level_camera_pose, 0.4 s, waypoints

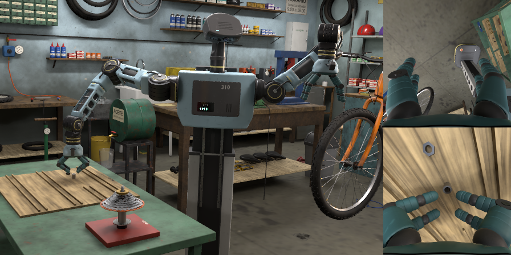R -493 560 1891, 0 100 0, 98 0 19, 26, tips 18 -21 109, 19 21 109, -19 21 109, -19 -21 109. L 470 151 1582, 0 100 0, -100 0 3, 112, tips 19 66 131, 19 -66 131, -19 -66 131, -19 66 131. Base. Camera 595, 1 17 98, 100 -4 0
R377640723500600500598500519026t500500500i500500500m500500500r500500500 L618538646500600500400500503112t500500500i500500500m500500500r500500500 B500500500

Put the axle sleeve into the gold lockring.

R377646723500600500598500519026 L618538645
